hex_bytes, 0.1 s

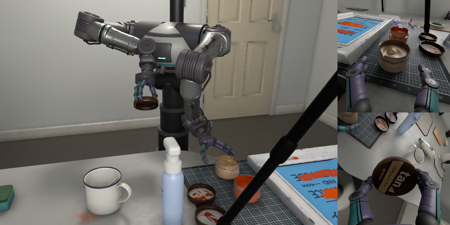R -64 282 832, 2 76 -65, -55 -54 -64, 65, tips 0 -38 97, 8 38 98, -8 40 98. L 148 434 771, 40 33 -86, -91 0 -42, 82, tips 0 47 96, 8 -46 97, -8 -46 97. Camera 1219, 0 36 93, 100 0 0

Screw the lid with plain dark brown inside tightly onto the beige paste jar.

80080080080080080063D8008008008008008008008008007F87FC88081D8027F704B800800800800800800800800800
